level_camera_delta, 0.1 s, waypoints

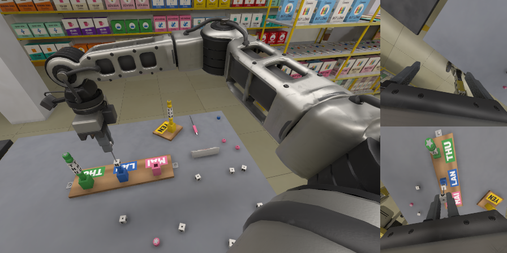R -222 321 301, 0 100 0, -22 0 97, 15. L -506 298 -51, 0 100 0, 78 0 63, 110. Base. Camera 500, 0 65 76, 100 0 0

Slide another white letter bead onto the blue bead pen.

R500506500500500500485 L501500500 B500500500
